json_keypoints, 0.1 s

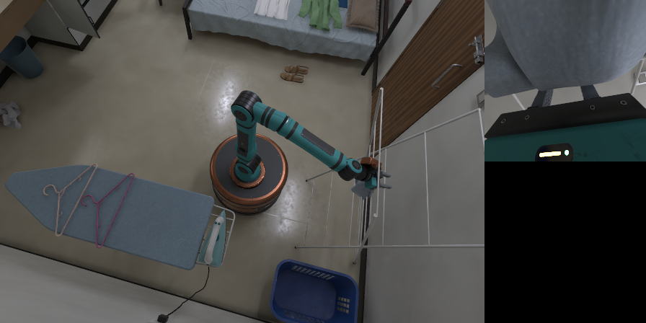R 177 695 1075, -10 94 -33, -99 -11 0, 46. Camera 750 101 2223, -39 -8 -92, -25 97 2
{"arm": {"points": [190.1, 582.5, 1114.5, 210.4, 698.9, 1075.3, 144.6, 691.6, 1075.5]}}

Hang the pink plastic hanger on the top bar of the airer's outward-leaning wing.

{"arm": {"points": [190.5, 568.0, 1119.3, 210.5, 687.2, 1089.3, 144.7, 679.9, 1089.5]}}
